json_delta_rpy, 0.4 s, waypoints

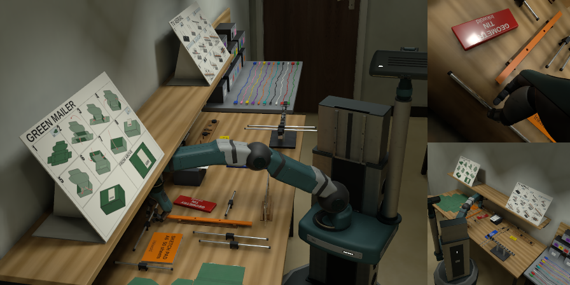R 483 -506 28, 25 -54 -80, -34 72 -60, 3, tips 15 33 125, 16 60 126, 7 43 74. Base. Camera 1453 547 1025, -71 -54 -45, -58 81 -7

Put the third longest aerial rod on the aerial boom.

{"arm": {"position": {"x": 2.1, "y": -6.0, "z": -7.4}, "rotation": {"roll": -0.1, "pitch": -0.1, "yaw": -0.4}, "thumb": {"thumb_x": -0.1, "thumb_y": 0.0, "thumb_z": 0.0}, "index": {"index_x": -0.4, "index_y": -0.7, "index_z": 0.0}, "middle": {"middle_x": -0.1, "middle_y": 0.1, "middle_z": -0.4}}}
